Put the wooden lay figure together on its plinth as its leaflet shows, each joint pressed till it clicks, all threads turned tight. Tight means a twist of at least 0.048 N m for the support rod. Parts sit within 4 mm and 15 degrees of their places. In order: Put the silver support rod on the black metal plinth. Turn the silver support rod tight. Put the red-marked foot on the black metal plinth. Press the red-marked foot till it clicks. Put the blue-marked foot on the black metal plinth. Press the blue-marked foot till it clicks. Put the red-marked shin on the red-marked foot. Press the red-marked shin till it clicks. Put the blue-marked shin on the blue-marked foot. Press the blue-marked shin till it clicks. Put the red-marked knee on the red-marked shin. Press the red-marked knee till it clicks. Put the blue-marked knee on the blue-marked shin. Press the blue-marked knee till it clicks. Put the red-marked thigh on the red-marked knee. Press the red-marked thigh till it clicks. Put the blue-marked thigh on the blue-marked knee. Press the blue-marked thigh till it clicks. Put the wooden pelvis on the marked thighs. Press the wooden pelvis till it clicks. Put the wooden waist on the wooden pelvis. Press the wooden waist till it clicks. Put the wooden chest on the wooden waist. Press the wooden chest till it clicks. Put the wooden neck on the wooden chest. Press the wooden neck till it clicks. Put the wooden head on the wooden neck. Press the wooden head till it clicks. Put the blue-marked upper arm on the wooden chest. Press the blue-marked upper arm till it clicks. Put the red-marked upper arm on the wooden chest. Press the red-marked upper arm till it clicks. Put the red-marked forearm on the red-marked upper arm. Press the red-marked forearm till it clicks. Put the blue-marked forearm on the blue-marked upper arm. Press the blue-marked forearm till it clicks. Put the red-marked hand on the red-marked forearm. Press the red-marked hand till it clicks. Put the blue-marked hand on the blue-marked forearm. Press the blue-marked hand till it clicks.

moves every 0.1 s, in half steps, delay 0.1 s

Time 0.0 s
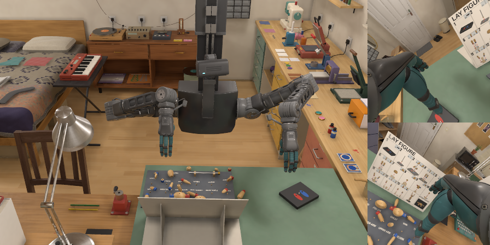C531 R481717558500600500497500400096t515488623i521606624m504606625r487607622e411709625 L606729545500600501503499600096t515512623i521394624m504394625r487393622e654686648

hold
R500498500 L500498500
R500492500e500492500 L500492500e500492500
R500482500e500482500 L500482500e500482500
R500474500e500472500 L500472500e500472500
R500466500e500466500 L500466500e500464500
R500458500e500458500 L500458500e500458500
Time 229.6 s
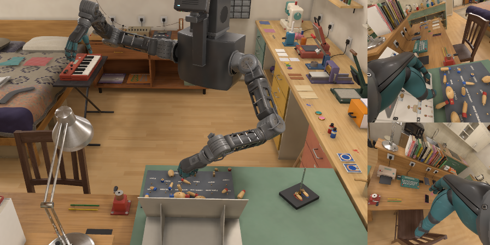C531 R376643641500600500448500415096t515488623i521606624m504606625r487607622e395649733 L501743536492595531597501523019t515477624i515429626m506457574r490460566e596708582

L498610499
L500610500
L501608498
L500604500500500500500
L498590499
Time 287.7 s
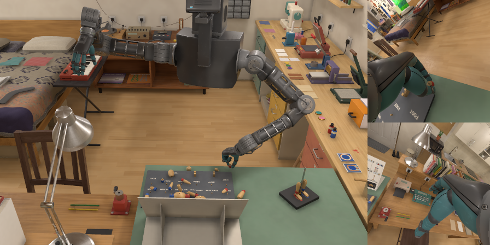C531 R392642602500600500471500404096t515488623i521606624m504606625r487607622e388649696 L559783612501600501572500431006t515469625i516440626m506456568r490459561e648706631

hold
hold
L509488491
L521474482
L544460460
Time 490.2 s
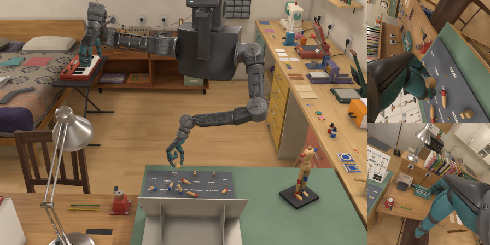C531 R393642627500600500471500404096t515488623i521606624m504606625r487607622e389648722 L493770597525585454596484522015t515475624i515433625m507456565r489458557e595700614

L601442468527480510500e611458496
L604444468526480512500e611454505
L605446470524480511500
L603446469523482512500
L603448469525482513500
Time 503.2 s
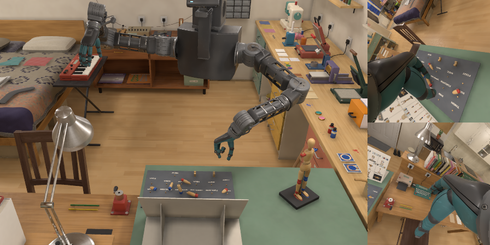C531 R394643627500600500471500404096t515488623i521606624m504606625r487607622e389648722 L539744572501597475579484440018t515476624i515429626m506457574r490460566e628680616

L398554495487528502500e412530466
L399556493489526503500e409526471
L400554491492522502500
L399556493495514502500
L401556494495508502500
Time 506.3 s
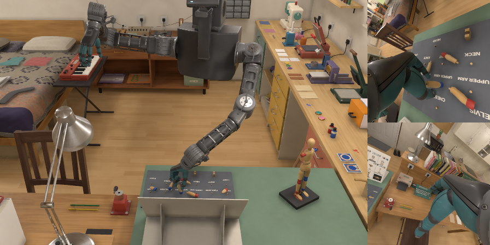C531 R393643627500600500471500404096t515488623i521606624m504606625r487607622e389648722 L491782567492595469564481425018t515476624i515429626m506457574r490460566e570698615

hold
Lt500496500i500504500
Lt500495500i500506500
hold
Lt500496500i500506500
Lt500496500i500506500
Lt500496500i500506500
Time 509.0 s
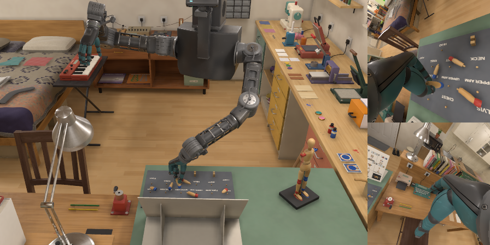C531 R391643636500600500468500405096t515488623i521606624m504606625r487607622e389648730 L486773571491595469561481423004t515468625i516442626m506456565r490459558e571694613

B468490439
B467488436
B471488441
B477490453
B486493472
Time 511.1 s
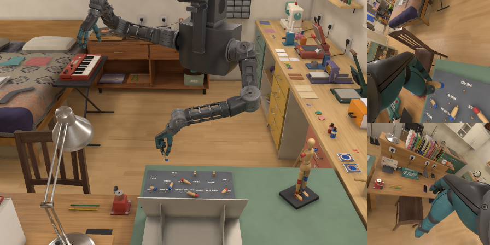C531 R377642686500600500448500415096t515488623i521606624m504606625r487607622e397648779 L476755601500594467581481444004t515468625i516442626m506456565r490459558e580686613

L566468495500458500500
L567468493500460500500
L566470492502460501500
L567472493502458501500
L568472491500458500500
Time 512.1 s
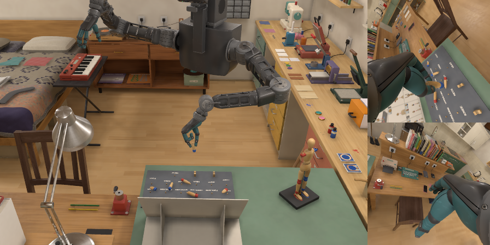C531 R377643686500600500448500415096t515488623i521606624m504606625r487607622e397648779 L511741597521595476597481512004t515468624i516442626m506456565r490459558e614677618

L571474491500458500500
L570478492500458500500t502491498m500499500r500499499e548474521
L569476490500458500500e545474522
L570476488501460498500e542476523
L571476491501460498500e543476526
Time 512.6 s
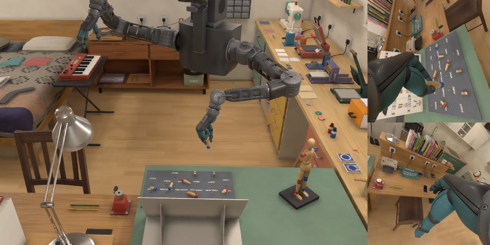C531 R377643686500600500448500415096t515488623i521606624m504606625r487607622e397648779 L529735595529595485587481546004t516468625i516442626m506455565r490458557e626671624

L571476491500460500500
L572476489500458500500
L572480489500458500500
L572478489500458500500
L574478490501460498500
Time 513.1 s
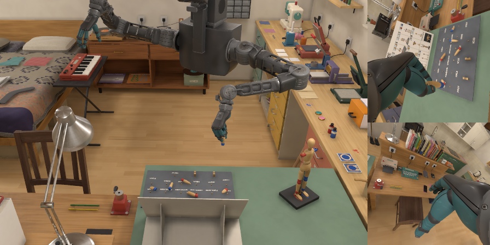C531 R377643686500600500448500415096t515488623i521606624m504606625r487607622e397648779 L548729593532595496565481574004t516468625i516442626m506455565r490458557e637665632

L572478489501460498500
L572480489500460500500
L573480487500458500500
L575480488501458498500
L573480487501458498500
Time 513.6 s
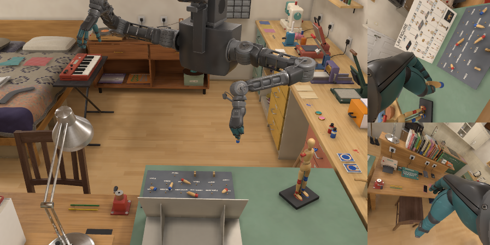C531 R377643686500600500448500415096t515488623i521606624m504606625r487607622e397648779 L566723590531595509534480592004t516468625i516442626m506455565r490458557e645659640

L574480485500458500500
L574480485500460500500
L574480485500460500500
L573482487500460500500
L574482485500458500500
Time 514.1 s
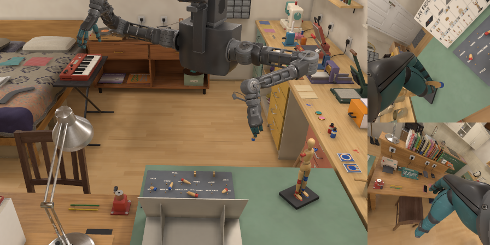C531 R377643686500600500448500415096t515488623i521606624m504606625r487607622e397648779 L585719587526595519500480598004t516468625i516442626m506455565r490458557e650654648

L576482486501458498500e513494523
L574482485501458498500
L574482485500460500500
L575484484500460500500
L575484484501460498500
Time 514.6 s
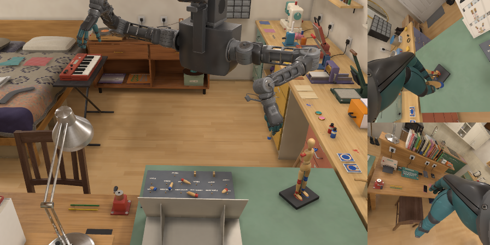C531 R377643686500600500448500415096t515488623i521606624m504606625r487607622e397648779 L603714583518594528465480591004t516468625i516442626m506455565r490458557e653652654

L575484484499458497500
L576484482499458497500
L574486481500458500500
L574486481500460500500
L575488479500460500500
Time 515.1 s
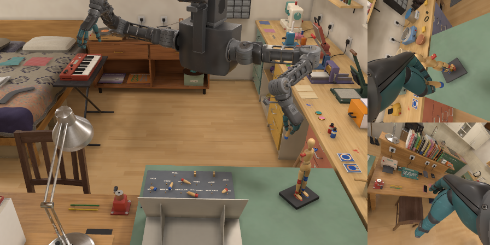C531 R377643686500600500448500415096t515488623i521606624m504606625r487607622e397648779 L622710579507594533434480573004t516468625i516442626m506455565r490458557e654651656

L574488476501460498500
L573490474501458498500
L572492473500458500500t500491498
L569494469500460500500
L563498464498462499500
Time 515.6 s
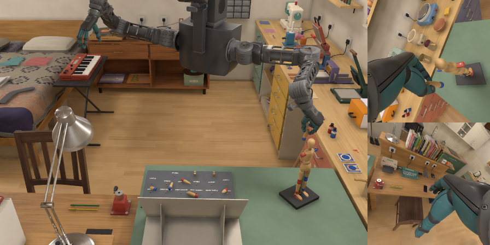C531 R377643686500600500448500415096t515488623i521606624m504606625r487607622e397648779 L640708572495594534413480544004t515468625i516442626m506455565r490458557e652652653

L553502461499464497500
L537504465501472498500
L522504476501480498500
L510504485
L505502496
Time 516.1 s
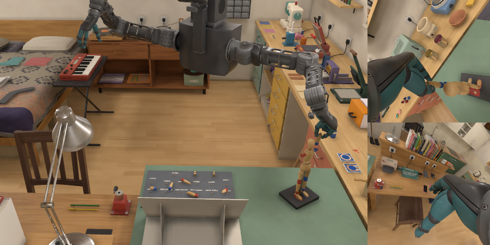C531 R377643686500600500448500415096t515488623i521606624m504606625r487607622e397648779 L648709564489594532405481524004t515468625i516442626m506455565r490458557e648656645

L500500500
hold
hold
L500502500
L500506500497504501500
L499510502497508501500
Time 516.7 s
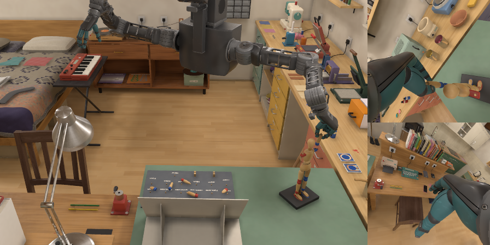C531 R377643686500600500448500415096t515488623i521606624m504606625r487607622e397648779 L648709564489594532405481524004t515468625i516442626m506455565r490458557e648655645

L498512504497510501500
L496512503497508501500
L499510502
L500510500
L500510500
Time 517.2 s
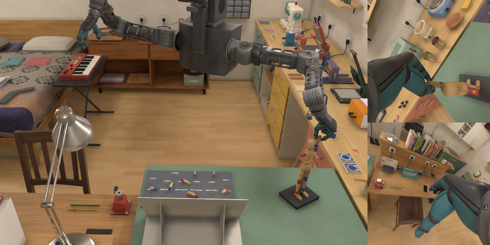C531 R377643686500600500448500415096t515488623i521606624m504606625r487607622e397648779 L648712565491595530407481530004t515468625i516442626m506455565r490458557e650654647

L500512500
L500512500
L500510500
hold
hold
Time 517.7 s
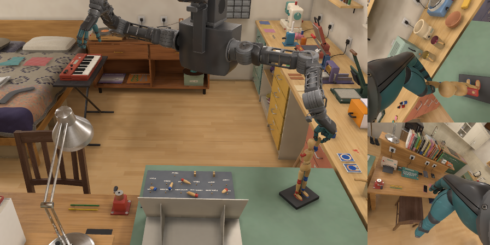C531 R377643686500600500448500415096t515488623i521606624m504606625r487607622e397648779 L648714565491595530407481530004t515468625i516442626m506455565r490458557e649655647

hold
Lt501496499i501504499
Lt500501500i500499500
Lt500503500i500498500
Lt500504500i499496500
Lt500508500i499491499m500500502r500501503
Lt500505499i499492499m500501505r500501505
Lt501501499i500496499m500500504r500502506
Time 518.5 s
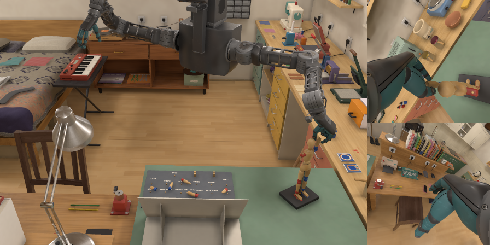C531 R377643686500600500448500415096t515488623i521606624m504606625r487607622e397648779 L648714565490595530407481530015t514475625i515434626m507456567r490459559e649655647

Lm500501506r500501505
L501496498m500500505r500501504
L502488496t500499500m500501504r500500503
L501478494496498498500m500500502
L501470494491494495500
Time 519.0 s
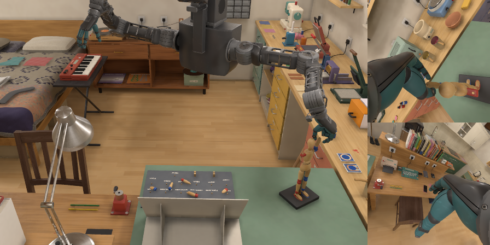C531 R377643686500600500448500415096t515488623i521606624m504606625r487607622e397648779 L648712564491595530406481530013t515473624i515433625m507457573r490460566e649655647

L496468498483488493500
L493474505476482489500
L487480511472480485500e514494524
L483486514471480482500
L480490512471480482500
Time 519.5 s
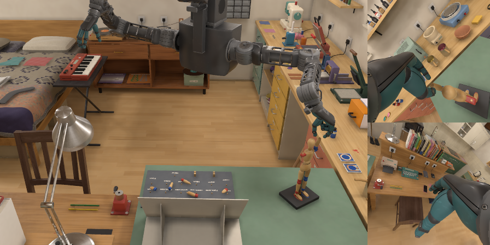C531 R377643686500600500448500415096t515488623i521606624m504606625r487607622e397648779 L646706565498600509402496519013t515473624i515433625m507457574r490460566e652653652

L480496512471480482500
L483502511475484484500
L489504508482488488500
L495504504490492493500
L497502501
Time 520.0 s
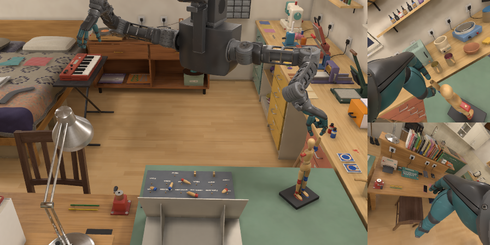C531 R377643686500600500448500415096t515488623i521606624m504606625r487607622e397648779 L643706566510599490401511505013t515473624i515433625m507457574r490460566e653652654

hold
hold
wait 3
L503500499
hold
hold
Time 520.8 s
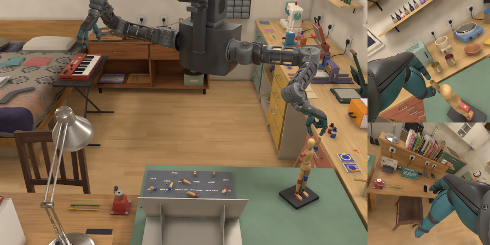C531 R377643686500600500448500415096t515488623i521606624m504606625r487607622e397648779 L643706566511599490401511505013t515473624i515433625m507457574r490460566e653652654

hold
L496504503501500498500
L495508502501498498500
L495510502501498498500
L498508499
hold
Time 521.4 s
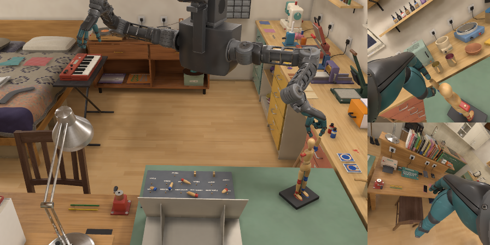C531 R377643686500600500448500415096t515488623i521606624m504606625r487607622e397648779 L642708567512599491401512504013t515473624i515433625m507457574r490460566e653652653

L500502500
hold
hold
L500504500
L500508500
hold
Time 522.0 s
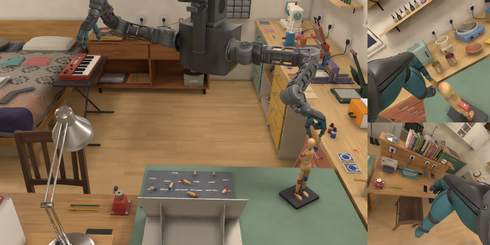C531 R377643686500600500448500415096t515488623i521606624m504606625r487607622e397648779 L643708567512599491401512504013t515473624i515433625m507457574r490460566e653652653

Li500501500
hold
Li500502500
hold
L497508501
L497510501i500502500
L497512501
Li500503500
hold
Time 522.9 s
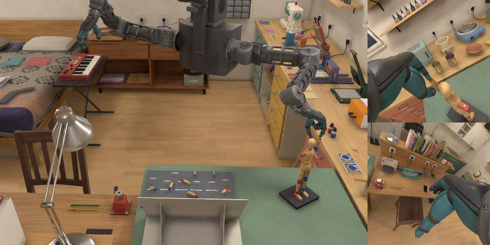C531 R377643686500600500448500415096t515488623i521606624m504606625r487607622e397648779 L643709566513599491401513504014t515473624i515432626m507457574r490460566e653652653

hold
L496514500
L496518500i501504499
hold
Li501506499
hold
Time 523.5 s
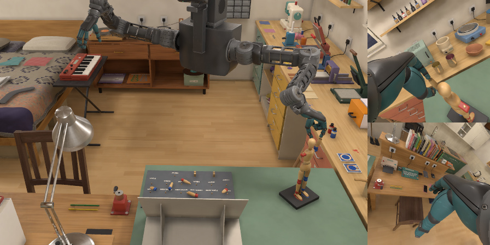C531 R377643686500600500448500415096t515488623i521606624m504606625r487607622e397648779 L643709566513599490401514504014t515473624i515431626m507457574r490460566e652652653

Li501507499
hold
L493516501i501508499
L491520500
Li502509499
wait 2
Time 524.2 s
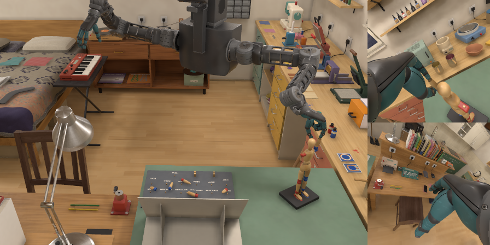C531 R377643686500600500448500415096t515488623i521606624m504606625r487607622e397648779 L643709566513599490401514503014t515473624i515432626m507457574r490460566e652653652

L493518501i501509498
L493514501t500503500i501505498
L495508502
L492498507503504504500i501503499
L487486516504506502500i501503500
L475484525506512501500i501502500
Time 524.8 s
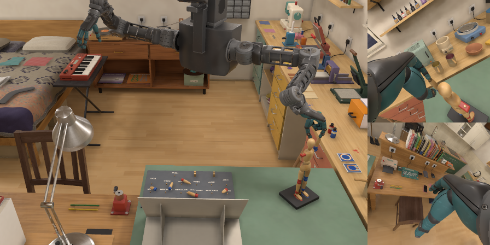C531 R377643686500600500448500415096t515488623i521606624m504606625r487607622e397648779 L642709567513599491401513505016t515476624i516433625m507457574r490460566e653652653

L459492534511520501500i500499500
L440510536515526501500i499496500
L422524531519532499500
L410534519520534497500i499497500
L407540513518534496500i500498501
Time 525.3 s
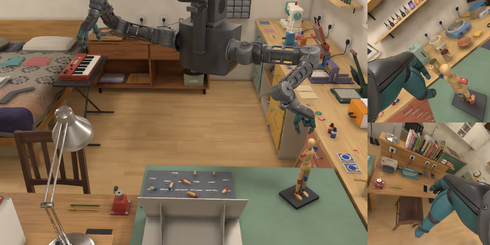C531 R377642686500600500448500415096t515488623i521606624m504606625r487607622e397648779 L628710575512599500404511527017t515476624i515431625m507457574r490460566e652652653

L406544506518534496500
L407546504519536494500
L406546501520536493500
L408548498518536492500
L407550495516534491500
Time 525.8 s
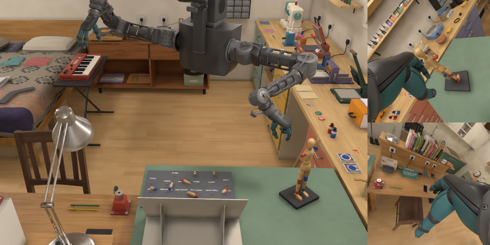C531 R377643686500600500448500415096t515488623i521606624m504606625r487607622e397648779 L605721577519597512418509556018t515476624i515430626m507457574r490460566e644660640

L407550495515534490500
L407550495515536490500e443542446
L408550493514536487500e439540449
L409550492512536486500e432536449
L408552493512534486500e429540455
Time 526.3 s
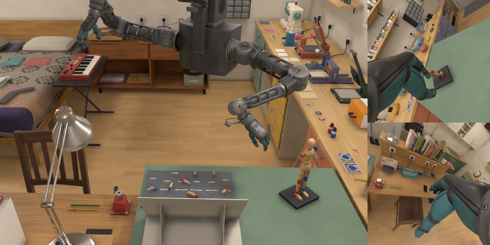C531 R377643686500600500448500415096t515488623i521606624m504606625r487607622e397648779 L582734576533593516440507580018t515476624i515430626m507457574r490460566e629671626

L409552492512534486500
L411552493510536485500
L411552493509536484500
L411552493509536484500
L409554492507536483500
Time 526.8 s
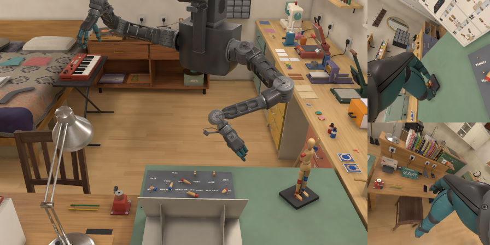C531 R377643686500600500448500415096t515488623i521606624m504606625r487607622e397648779 L560747574550586512468505595018t515476624i515430626m507457574r490460566e609681617

L412554491505536482500e415528481
L413554492505536482500e415524486
L414554490504536484500
L414556490502536483500
L413556492501536482500
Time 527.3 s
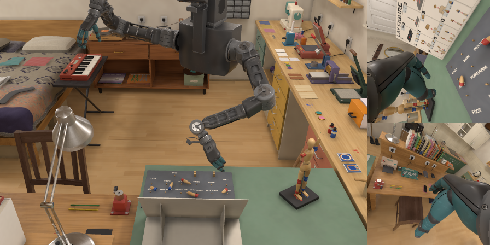C531 R377643686500600500448500415096t515488623i521606624m504606625r487607622e397648779 L538760571565576498500503600018t515476624i515430626m507457574r490460566e587688615

L415556493501536482500
L418558492500536484500
L421560491498536483500
L422560492496536482500
L427558492495534484500e419524531
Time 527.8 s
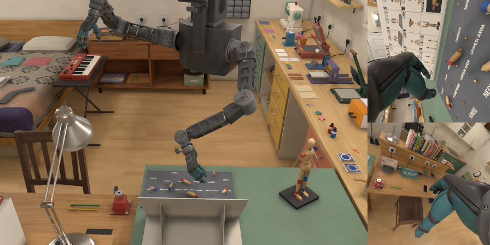C531 R377643686500600500448500415096t515488623i521606624m504606625r487607622e397648779 L517774568572565476531500595018t515476624i515430626m507457574r490460566e565696619

L438556494496530486500
L452544492496524491500
L470534497497518494500
L486520497499512497500
L496510500
